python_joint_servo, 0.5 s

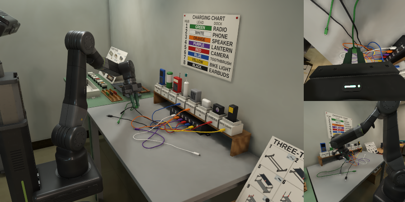R joints -38 25 90 -22 82 131, 457 132 98, 3 -45 -89, 100 7 0, 15. Torso joints 279. Base. Camera -68 -1038 610, 44 82 -36, 88 -47 1
arm.servo_j([-0.671, 0.429, 1.573, -0.387, 1.433, 2.279])
arm.gripper.move(0.015)
torso.move(0.279)
base.move(0.000, 0.000, 0.000)

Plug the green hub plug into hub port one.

arm.servo_j([-0.608, 0.370, 1.642, -0.537, 1.118, 1.671])
arm.gripper.move(0.000)
